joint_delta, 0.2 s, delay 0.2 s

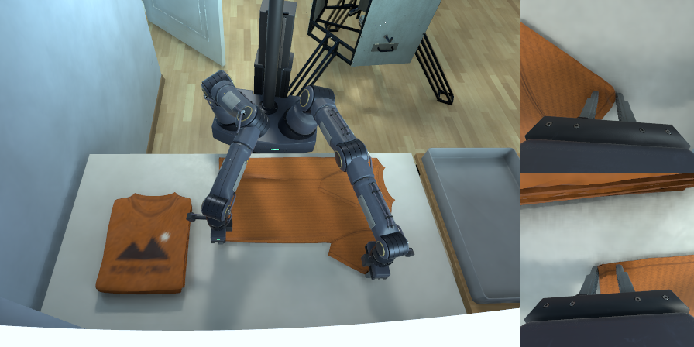R joints -39 82 -75 56 -125 -78 68, 619 -84 15, 0 0 -100, -99 -17 0, 32. L joints 16 72 -27 16 8 86 -103, 657 438 14, 0 0 -100, 98 17 0, 33. Torso joints 418. Base. Camera 1057 84 1132, -54 -5 -84, -15 99 3

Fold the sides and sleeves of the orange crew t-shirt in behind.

R493499501516500505494491 L491480499548498474496490 B500500500
